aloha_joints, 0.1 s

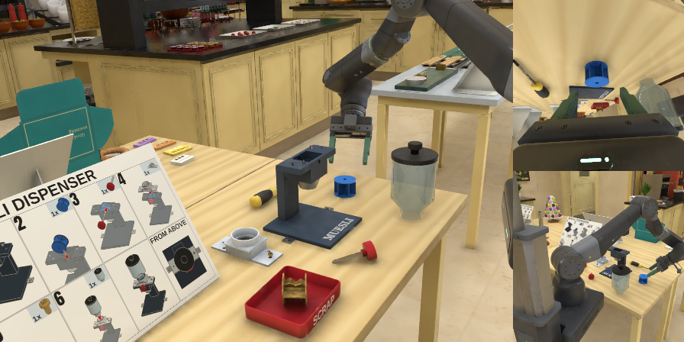R joints 36 70 51 33 91 40, 541 -275 846, -5 70 -71, -100 -7 0, 79. Torso joints 489. Base. Camera 281 1008 1325, 35 -86 -36, -93 -36 -6
[0.637, 1.218, 0.899, 0.568, 1.592, 0.706, 0.72, 0.489, 0.000, 0.000, 0.000]

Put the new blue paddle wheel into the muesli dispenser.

[0.634, 1.224, 0.902, 0.569, 1.583, 0.703, 0.72, 0.489, 0.000, 0.000, 0.000]
